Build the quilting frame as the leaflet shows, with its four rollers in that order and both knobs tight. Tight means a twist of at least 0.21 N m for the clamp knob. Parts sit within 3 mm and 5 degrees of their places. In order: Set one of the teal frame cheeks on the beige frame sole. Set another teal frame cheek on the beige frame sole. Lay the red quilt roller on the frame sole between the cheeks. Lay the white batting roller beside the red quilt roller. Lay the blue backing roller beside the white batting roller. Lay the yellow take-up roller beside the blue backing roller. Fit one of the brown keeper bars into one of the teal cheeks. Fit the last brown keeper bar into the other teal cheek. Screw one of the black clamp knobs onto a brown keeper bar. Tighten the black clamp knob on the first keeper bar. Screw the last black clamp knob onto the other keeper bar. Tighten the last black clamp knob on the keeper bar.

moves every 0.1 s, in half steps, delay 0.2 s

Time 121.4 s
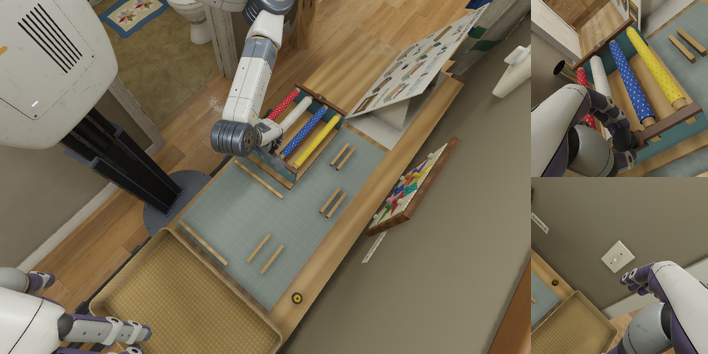C569 R457570243500600500590500456096t515488623i521606624m504606625r487607622l472604602e378554201 L501665336499600500436500423023t516471624i523433625m506434626r490459564l479461558e500598394

L502498502500620500500l501500498
L502500500500624500500i499508498m499509497r500500497l500500498e495436588
L500500500498622500500e487432590
L500500500498622500500r500499497l500500498
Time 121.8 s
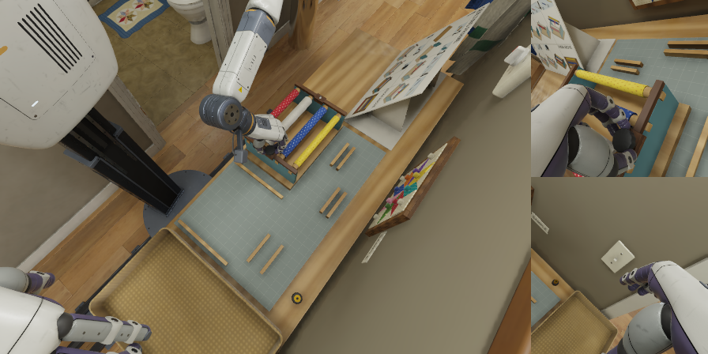C569 R457571243500600500590500456096t515488623i521606624m504606625r487607622l472604602e378554201 L501666337499600500401499486023t516472624i524435625m507435625r490460561l479461555e502588406

L500500500498622500500e479436574
L500500500498620500500
L502500500498602502500r500499498l500499499e502428510
L502500500498584502500
